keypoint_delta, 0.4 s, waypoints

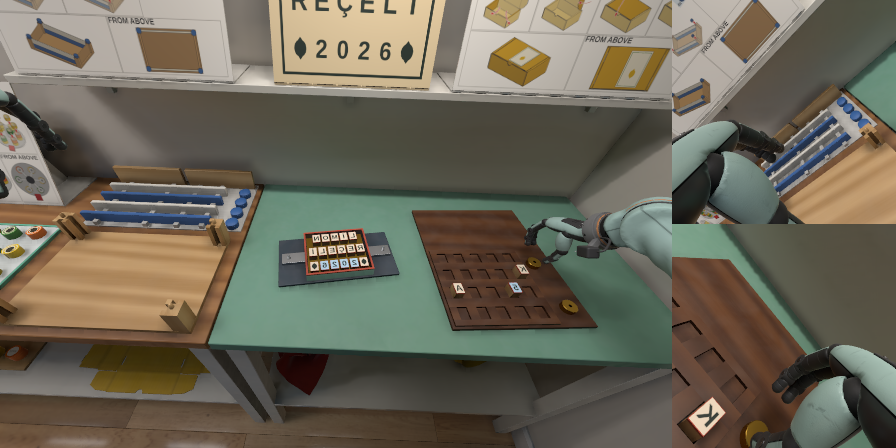R 459 444 383, -1 100 2, -14 -3 99, 37, tips 13 14 104, 21 64 105, 6 64 105. L -353 180 274, -1 100 0, 13 0 -99, 81, tips 13 10 103, 18 -89 104, 3 -90 105. Base. Camera 509, 2 70 71, 100 -3 0

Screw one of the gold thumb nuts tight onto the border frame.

R517517504503499492502501501t500501500i500499500m500499500 L500500500 B500500500
